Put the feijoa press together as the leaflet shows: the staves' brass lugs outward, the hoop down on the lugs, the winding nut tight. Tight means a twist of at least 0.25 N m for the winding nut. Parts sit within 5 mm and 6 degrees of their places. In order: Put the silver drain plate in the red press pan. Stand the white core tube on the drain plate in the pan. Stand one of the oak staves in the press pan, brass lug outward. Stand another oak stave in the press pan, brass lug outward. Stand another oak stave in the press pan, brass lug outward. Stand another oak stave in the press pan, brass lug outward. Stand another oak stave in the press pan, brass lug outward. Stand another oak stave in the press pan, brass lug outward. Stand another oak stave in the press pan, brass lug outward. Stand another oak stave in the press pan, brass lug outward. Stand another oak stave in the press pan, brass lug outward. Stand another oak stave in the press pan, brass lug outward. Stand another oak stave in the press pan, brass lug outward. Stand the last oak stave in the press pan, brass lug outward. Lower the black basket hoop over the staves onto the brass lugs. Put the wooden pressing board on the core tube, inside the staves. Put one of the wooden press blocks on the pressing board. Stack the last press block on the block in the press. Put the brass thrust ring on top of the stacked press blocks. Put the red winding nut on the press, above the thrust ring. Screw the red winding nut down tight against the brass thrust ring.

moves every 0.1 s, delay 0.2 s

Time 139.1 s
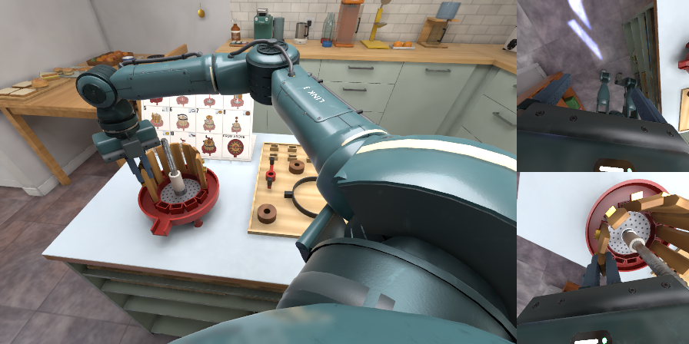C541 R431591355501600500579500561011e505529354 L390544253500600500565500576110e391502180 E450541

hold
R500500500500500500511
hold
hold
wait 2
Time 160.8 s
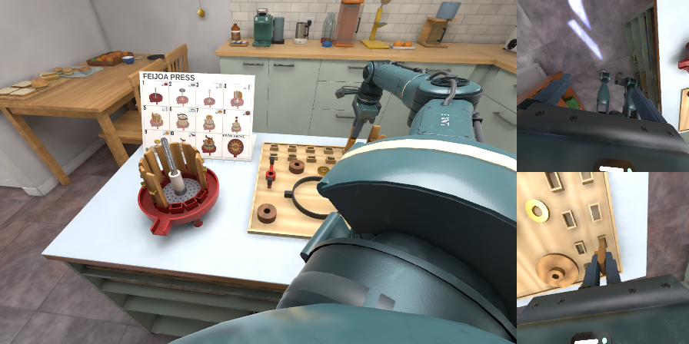C541 R586603425502599510512490599011e578540345 L390544253500600500565500576110e391502180 E450541

R497476496
R488480492500499500500
R477486486
R464491479499498500500
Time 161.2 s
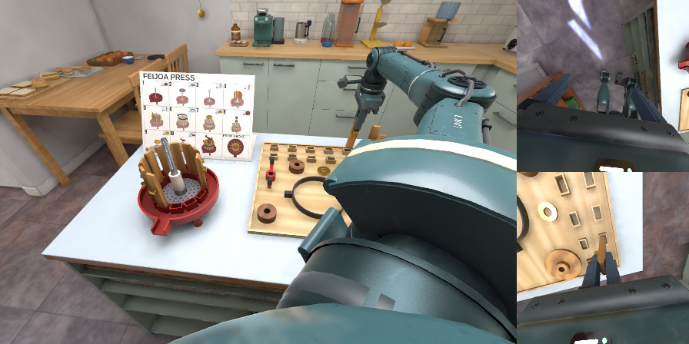C541 R584593423502599510512490599011e580539343 L390544253500600500565500576110e391502180 E450541

R454493474498497500500
R448493471498497500500e508504491
R446494470498497501500e504504495
R446494471498497501500e500501499
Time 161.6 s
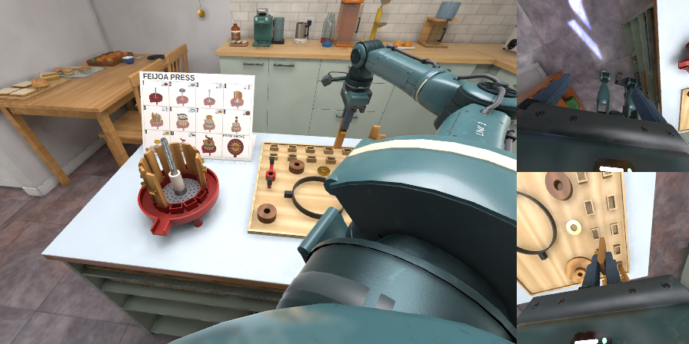C541 R567589414503600509508490599011e587540337 L390544253500600500565500576110e391502180 E450541

R446494471498497501500e496498503
R446494470498497500500e493498507
R446493470498497500500e490498509
R446493471498497501500e486498513
